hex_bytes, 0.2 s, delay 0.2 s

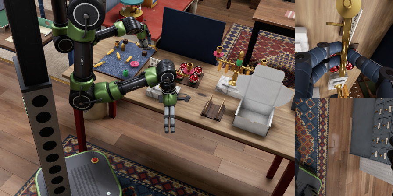R 149 962 921, 10 77 -63, -20 -60 -77, 126, tips 0 -75 146, 12 74 147, -12 74 147. L 62 1013 1610, 38 91 17, 30 -30 91, 4, tips 0 11 144, 12 -10 146, -12 -10 146. Base. Camera 1221, 3 66 75, 100 -5 0

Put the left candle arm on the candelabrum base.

80080080080080080000080080080080080080080080080069C63E7BC9DF9CD843FFF800800800800800800800800800800800800
